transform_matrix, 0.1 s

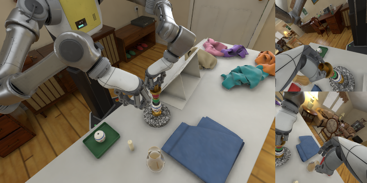R 643 -337 1144, 0 0 -100, 96 30 0, 39, tips 14 23 134, 25 78 136, 7 78 136, -11 44 71. L 615 -127 1033, 0 0 -100, 69 72 0, 22, tips 15 -31 133, 25 -70 135, 7 -69 134, -11 -43 68. Camera 848 -565 1492, -44 56 -70, 85 51 -12
right matrix: -0.295 0.955 0.003 0.643 0.955 0.295 0.003 -0.337 0.002 0.004 -1.000 1.144; gripper: 0.039; thumb: 0.014 0.023 0.134; index: 0.025 0.078 0.136; middle: 0.007 0.078 0.136; ring: -0.011 0.044 0.071
left matrix: -0.722 0.692 0.001 0.615 0.692 0.722 -0.001 -0.127 -0.001 0.000 -1.000 1.033; gripper: 0.022; thumb: 0.015 -0.031 0.133; index: 0.025 -0.070 0.135; middle: 0.007 -0.069 0.134; ring: -0.011 -0.043 0.068

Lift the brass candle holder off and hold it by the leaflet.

right matrix: -0.296 0.955 0.004 0.643 0.955 0.296 0.003 -0.337 0.002 0.004 -1.000 1.144
left matrix: -0.889 0.458 0.000 0.615 0.458 0.889 0.001 -0.127 0.001 0.000 -1.000 1.033; gripper: 0.007; thumb: 0.016 -0.043 0.130; index: 0.025 -0.065 0.134; middle: 0.007 -0.065 0.133; ring: -0.011 -0.043 0.065
